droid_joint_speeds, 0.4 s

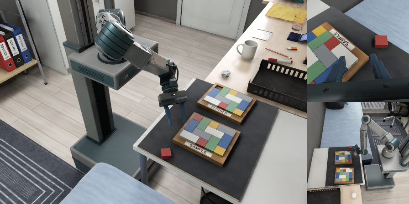R joints 51 69 49 141 -146 90 -34, 480 -129 92, 59 -53 -61, -67 -74 0, 49. Torso joints 558. Base. Camera 797 -791 852, -41 62 -67, 84 55 0

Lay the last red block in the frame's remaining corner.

[0.34, -0.07, -0.10, -0.16, -0.07, -0.28, -0.04, 0.55, -0.001, 0.000, 0.000, 0.000]
